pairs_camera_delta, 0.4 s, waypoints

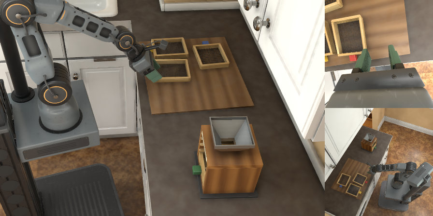R -26 -127 1461, 56 54 63, 11 70 -71, 46. Base. Camera 1043, 3 -71 -70

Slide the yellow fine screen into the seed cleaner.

position x=-43 y=-99 z=+105 rotation rx=+0.5 ry=-1.8 rz=-0.8 | base forward=+0 left=+0 turn_left=+0.0
